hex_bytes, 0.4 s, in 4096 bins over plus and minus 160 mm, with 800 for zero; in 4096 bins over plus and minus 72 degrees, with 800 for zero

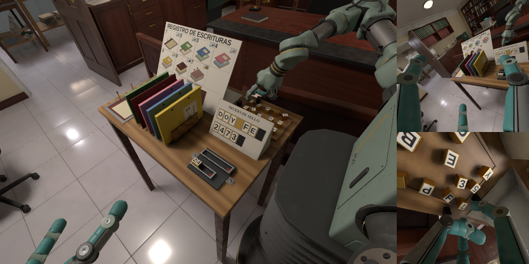R 191 507 649, -35 91 24, -75 -42 51, 35, tips 0 28 102, 21 12 147, -21 12 146. L -205 236 97, 6 7 100, 100 3 -7, 142, tips 0 82 147, 71 -41 147, -71 -41 147. Camera 1411, -6 73 68, 100 8 0

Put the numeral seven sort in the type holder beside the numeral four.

8027A78CC8008037F9BF580080180F800800800800800800800800800800800800000800800800800800800800800800
